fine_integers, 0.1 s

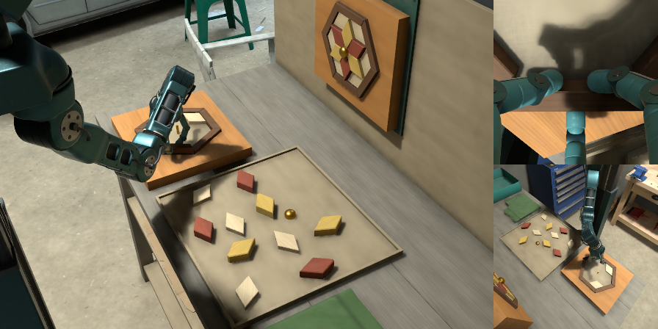R 402 346 62, -2 -3 -100, 50 -87 2, 28, tips 0 -21 151, 18 10 151, -22 13 152. Base. Camera 43 -1060 1098, 31 72 -62, 90 -43 -6
40191,34614,6206,30073,8069,-372,2846,0,-2146,15079,1790,1033,15078,-2206,1273,15186,0,0,0

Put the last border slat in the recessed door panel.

40286,34892,5696,30083,8075,-354,1387,0,-1843,14949,1406,795,14897,-1354,801,14854,-2,0,1
